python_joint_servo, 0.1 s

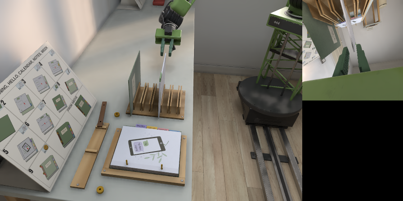R joints 15 56 87 -72 -58 37, 1113 -80 162, 71 65 -26, -67 74 0, 22. Torso joints 634. Base. Camera 1727 563 659, -49 -59 -64, -77 64 1
arm.servo_j([0.263, 0.974, 1.518, -1.265, -1.021, 0.641])
arm.gripper.move(0.022)
torso.move(0.634)
base.move(0.000, 0.000, 0.000)

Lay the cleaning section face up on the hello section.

arm.servo_j([0.257, 0.977, 1.511, -1.260, -1.016, 0.643])
arm.gripper.move(0.023)
